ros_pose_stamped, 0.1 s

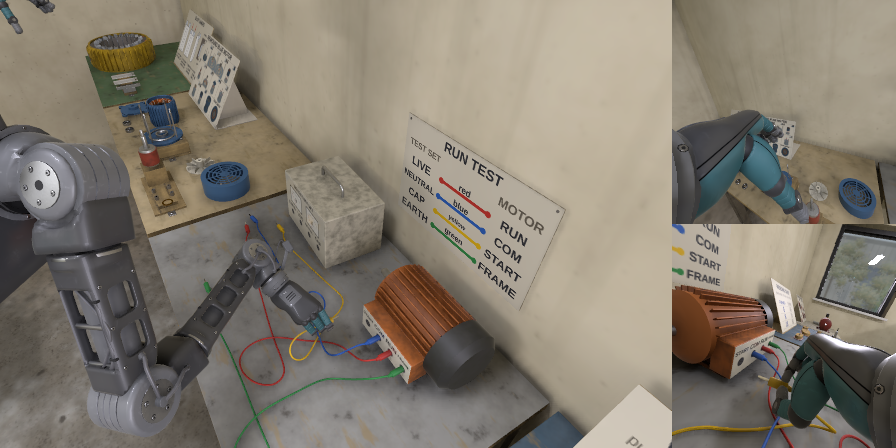R 222 -533 61, 7 -46 -88, -58 -74 34, 2, tips 19 33 108, 19 54 110, 7 45 63, -10 43 55. L 573 318 561, 20 -47 -86, -98 -2 -22, 96, tips 15 12 123, 21 -106 124, 4 -106 125, -13 -107 122. Base. Camera -310 -702 840, 73 20 -65, 26 -96 0
right_pose: {position: {x: 0.2225, y: -0.5331, z: 0.0612}, orientation: {x: 0.926, y: -0.290, z: 0.108, w: 0.216}}
right_gripper: {position: 0.0018}
right_thumb: {thumb_x: 0.0186, thumb_y: 0.0326, thumb_z: 0.1076}
right_index: {index_x: 0.0185, index_y: 0.0538, index_z: 0.1100}
right_middle: {middle_x: 0.0068, middle_y: 0.0451, middle_z: 0.0627}
right_ring: {ring_x: -0.0105, ring_y: 0.0432, ring_z: 0.0552}
left_pose: {position: {x: 0.5733, y: 0.3179, z: 0.5608}, orientation: {x: 0.668, y: -0.695, z: 0.249, w: 0.095}}
left_gripper: {position: 0.0960}
left_thumb: {thumb_x: 0.0150, thumb_y: 0.0120, thumb_z: 0.1231}
left_index: {index_x: 0.0211, index_y: -0.1056, index_z: 0.1242}
left_middle: {middle_x: 0.0040, middle_y: -0.1062, middle_z: 0.1253}
left_ring: {ring_x: -0.0126, ring_y: -0.1069, ring_z: 0.1215}
base: {forward: 0.0000, left: 0.0000, turn_left: 0.000}

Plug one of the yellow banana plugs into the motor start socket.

right_pose: {position: {x: 0.2180, y: -0.5668, z: 0.0495}, orientation: {x: 0.903, y: -0.343, z: 0.096, w: 0.241}}
right_gripper: {position: 0.0000}
right_thumb: {thumb_x: 0.0186, thumb_y: 0.0426, thumb_z: 0.1006}
right_index: {index_x: 0.0215, index_y: 0.0388, index_z: 0.0990}
right_ring: {ring_x: -0.0105, ring_y: 0.0433, ring_z: 0.0551}
left_pose: {position: {x: 0.5735, y: 0.3176, z: 0.5606}, orientation: {x: 0.668, y: -0.695, z: 0.249, w: 0.095}}
base: {forward: 0.0001, left: -0.0001, turn_left: 0.000}
